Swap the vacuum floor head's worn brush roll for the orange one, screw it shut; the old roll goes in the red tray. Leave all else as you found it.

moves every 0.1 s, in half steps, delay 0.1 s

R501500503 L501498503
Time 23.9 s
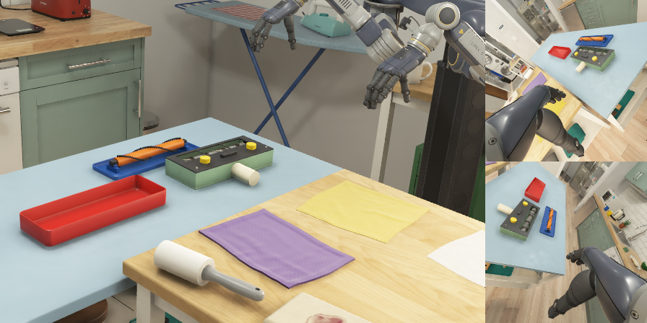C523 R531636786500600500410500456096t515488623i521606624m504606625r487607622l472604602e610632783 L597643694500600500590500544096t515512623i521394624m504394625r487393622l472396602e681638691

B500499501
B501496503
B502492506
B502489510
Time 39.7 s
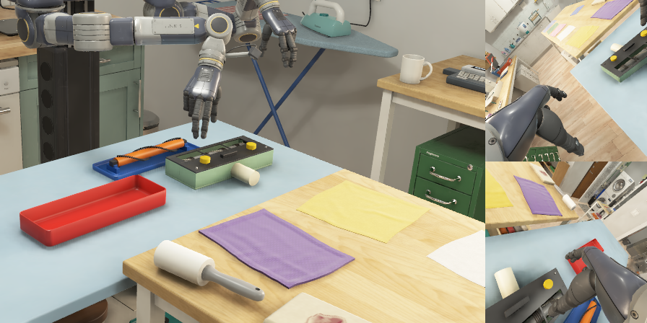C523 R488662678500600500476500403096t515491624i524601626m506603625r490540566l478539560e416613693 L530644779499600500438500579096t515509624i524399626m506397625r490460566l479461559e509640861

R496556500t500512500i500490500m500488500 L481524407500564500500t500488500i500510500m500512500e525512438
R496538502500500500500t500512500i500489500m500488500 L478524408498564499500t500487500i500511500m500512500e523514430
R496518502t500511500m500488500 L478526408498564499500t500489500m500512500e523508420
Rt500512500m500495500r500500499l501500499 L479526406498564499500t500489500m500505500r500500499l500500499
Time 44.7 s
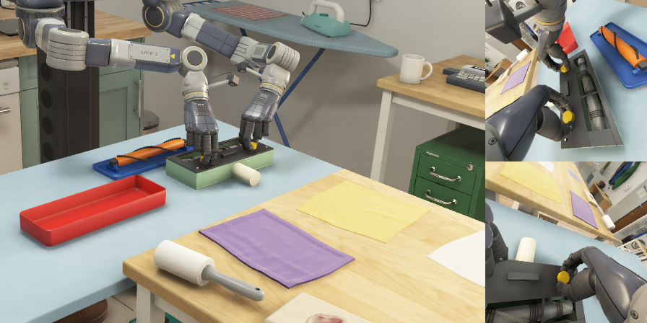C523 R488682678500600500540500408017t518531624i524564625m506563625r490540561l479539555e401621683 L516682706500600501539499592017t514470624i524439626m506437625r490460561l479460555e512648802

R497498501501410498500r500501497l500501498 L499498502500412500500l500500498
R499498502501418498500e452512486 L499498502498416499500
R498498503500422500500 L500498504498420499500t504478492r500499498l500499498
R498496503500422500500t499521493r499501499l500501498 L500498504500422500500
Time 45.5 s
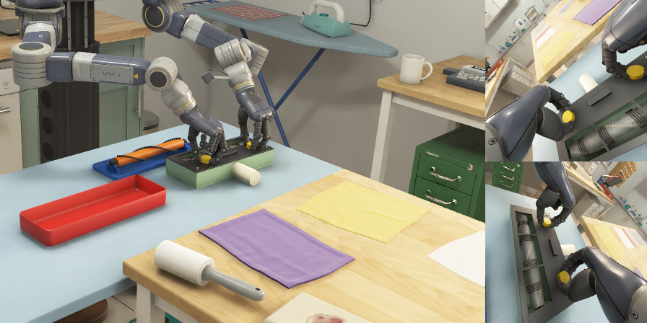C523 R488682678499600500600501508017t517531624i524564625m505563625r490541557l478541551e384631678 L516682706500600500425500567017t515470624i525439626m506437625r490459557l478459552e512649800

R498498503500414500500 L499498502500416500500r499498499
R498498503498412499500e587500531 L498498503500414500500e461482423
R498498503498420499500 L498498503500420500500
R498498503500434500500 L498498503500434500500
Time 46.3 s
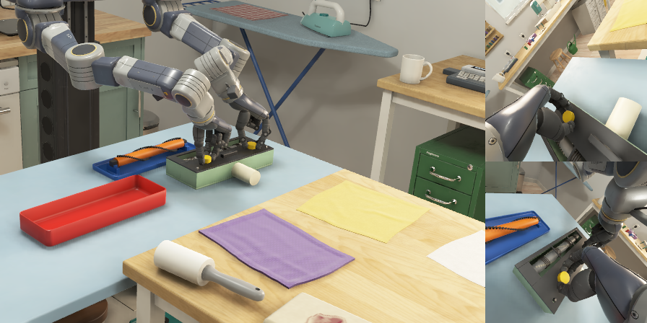C523 R488682678500600501543499590017t516531624i524564625m505563625r490542556l478542551e414632690 L516682706500600500405500469017t515470624i525439626m505437625r490457556l478458551e497644775

L498498503500500500500
R496498502500500500500
hold
hold
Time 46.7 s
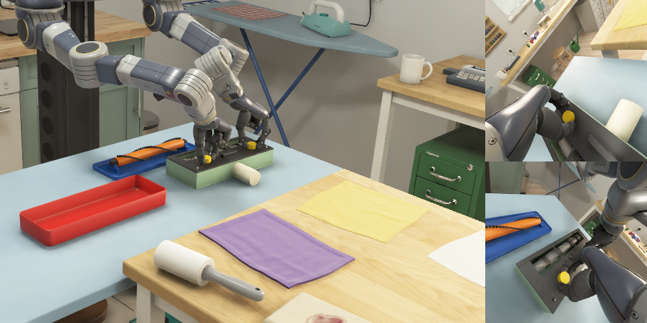C523 R488682678500600500541500591017t515531624i524563625m505563625r490543556l478542551e416631691 L516682706500600500406500467017t515470624i525439626m506437625r490457556l478458551e497644774

R495498504498502499500t499520493i498490497m500491496 L498498503500504500500t503480494i497512496m500509496
R495498504498506499500t500509498i499496499m500496499 L498498503500506500500t501491498i499506499m500504499
R496498502500514500500t500499500i500501500m500501500 L498498503500516500500t500501500i500499500m500499500
R498498503500526500500t500498500i500502500m500501500 L498498503500528500500t500502500i500499500m500498500
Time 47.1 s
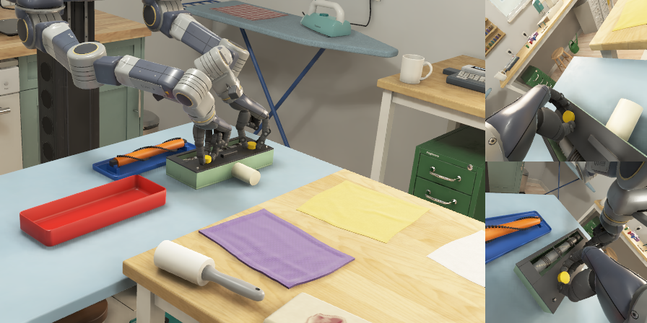C523 R488682678500600500543500590018t515531624i524564625m505564625r490543556l478542551e414632690 L516682706500600500405501469018t515470624i525438626m506437625r490457556l478458551e497644775

R498500503500548500500t500497500i500503500m500502500e434512463 L498500503499548502500t499503500i500497500m500497500e532506539
R496498502500566500500t500497500i500504500m500503500 L499500502499566502500t499503500i500497500m500496500
R496498502500582500500t501495500i500504500m500505500r500498502l500499501 L499498502500582500500t499505500i500493499m500495500r500501502l500501502
R498498503498592499500t500496500i500502500r500499504l501498505e415500470 L499498502500590500500t500503500i499494499r500502506l501503503e542514576
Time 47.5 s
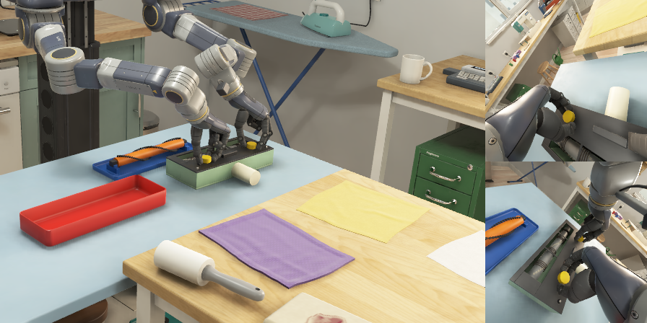C523 R488682678499600500570501571024t515527625i524567625m505566625r490543556l478542551e400634683 L516682706500600500400500503024t515473624i525435626m506434625r490457556l478458551e503646783

R500498504501590498500m501502500l500498504 L498500503500590500500i499496499r500501505l501502505
R500496504501584498500r500499506l501498506 L498498503500584500500i499499500m501500500r500501503l500501503
R500498504501580498500e477452492 L501498503499578502500r500500502l500500502e520506558
R501498503501576498500r500499505l501499504 L501498503499576502500i500501500r500500502l500500502
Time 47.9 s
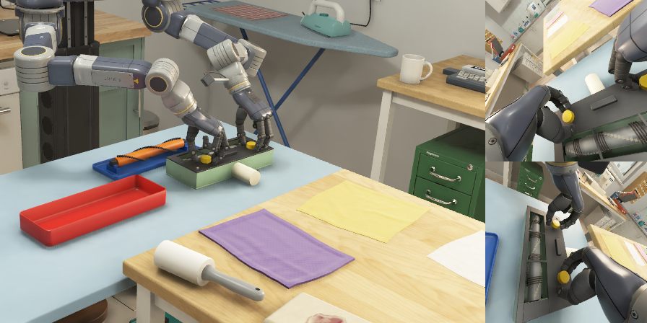C523 R487682678499600499599501513031t515524625i524569625m506570625r490541561l478540555e385632678 L516682707501600501423500563031t515476624i524430625m506430625r490459561l478461555e511649798

R501498503500576500500r500500502e512458503 L501498503500576500500r500500502
R500498504500578500500r500500502 L499500502500576500500r500500502l501500502
R501498503501580498500 L499498502499580502500r500500502l501500502
R500498500501584498500 L499498502499584502500r500500502
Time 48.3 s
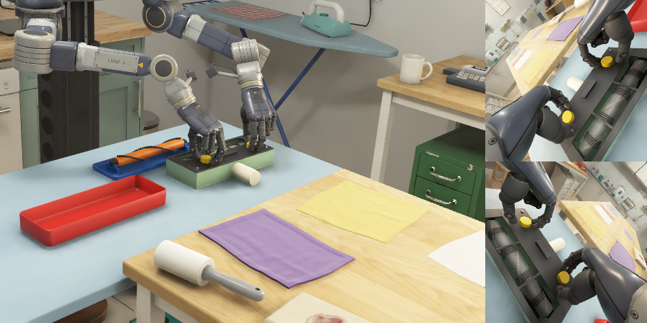C523 R488682678499600500590501457031t515523625i524569625m506570625r490540565l479539559e386621678 L516682707500600501470499595031t515476624i524430625m507431625r490459563l478461557e514650807

R500500500500590500500e572484524 L501500503498588499500l500500502
R500498500500594500500 L499500502498592499500r500501501l500500501
R499498502500596500500e589500540 L497498501500596500500r500501501
R496500502500596500500 L497498501500596500500
